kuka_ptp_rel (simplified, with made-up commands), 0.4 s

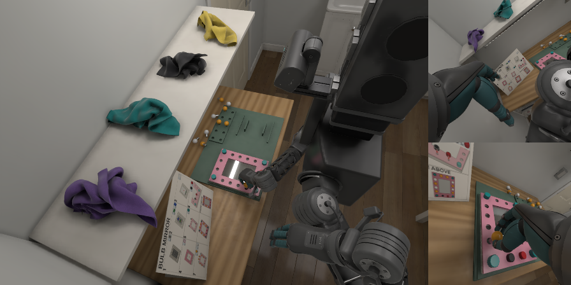R joints 5 -2 -67 106 -36 -111 84, 302 68 88, 0 0 -100, 87 -50 0, 21, tips 15 28 124, 24 64 125, 6 64 125, -10 42 56. L joints 112 134 -24 138 142 -114 22, 72 374 574, 0 0 -100, -100 0 0, 96, tips 15 12 123, 21 -106 124, 4 -106 125, -13 -107 122. Torso joints 661. Base. Camera 159 537 1250, 28 -47 -84, -93 -36 -11

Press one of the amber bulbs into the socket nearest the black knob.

R: PTP_REL {A1 1.23, A2 0.49, A3 -0.69, A4 -1.10, A5 2.03, A6 0.03, A7 1.58}
R: GRIP(6.1)
L: PTP_REL {A1 0.10, A2 0.04, A3 -0.09, A4 0.06, A5 -0.02, A6 -0.01, A7 -0.04}
